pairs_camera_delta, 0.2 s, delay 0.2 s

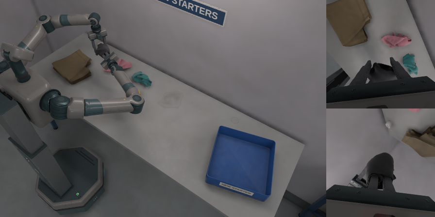R -456 -435 1934, -52 -67 53, -75 65 9, 13. L -474 -447 1968, -2 63 78, 85 -39 34, 70. Base. Camera 1565, 2 -63 -78

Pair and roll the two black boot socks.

R: position x=-2 y=-4 z=+3 grip=-3 | L: rotation rx=+0.1 ry=+0.0 rz=-0.1 | base forward=+0 left=+0 turn_left=+0.0
